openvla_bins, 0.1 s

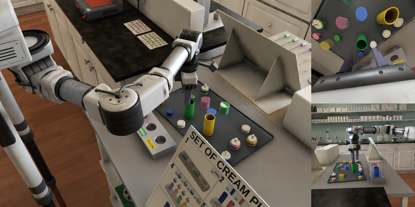R 110 -30 1035, 1 74 67, 7 67 -74, 54. Base. Camera 1654, -3 -74 -67

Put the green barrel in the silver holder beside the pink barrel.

130 130 130 128 128 128 125 128 128 128
